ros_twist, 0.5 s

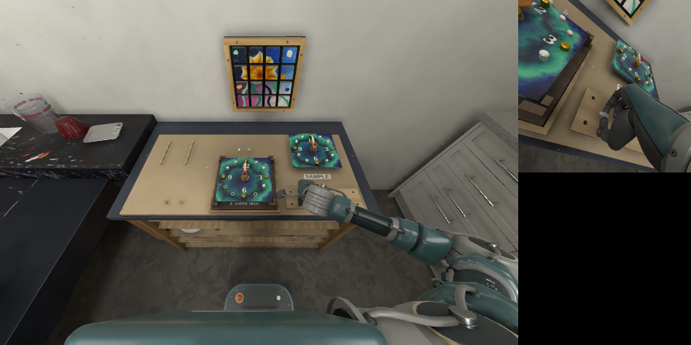R 450 -166 828, 0 0 -100, 99 -15 0, 1, tips 18 35 106, 18 57 108, 7 44 64, -10 41 57, -22 41 52. Base. Head 0 54. Camera 126 -4 1454, 59 0 -81, 0 -100 0

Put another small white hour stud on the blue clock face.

twist: {linear: {x: 0.001, y: 0.000, z: 0.067}, angular: {x: 0.00, y: 0.00, z: 0.00}}
gripper: {position: 0.000}
thumb: {thumb_x: 0.000, thumb_y: 0.000, thumb_z: 0.000}
index: {index_x: 0.000, index_y: 0.000, index_z: 0.000}
middle: {middle_x: 0.000, middle_y: 0.000, middle_z: 0.000}
ring: {ring_x: -0.001, ring_y: 0.002, ring_z: -0.001}
little: {little_x: 0.000, little_y: 0.000, little_z: 0.000}
cmd_vel: {linear: {x: 0.000, y: 0.000}, angular: {z: 0.000}}
head: {pan: 0.00, tilt: 0.00}
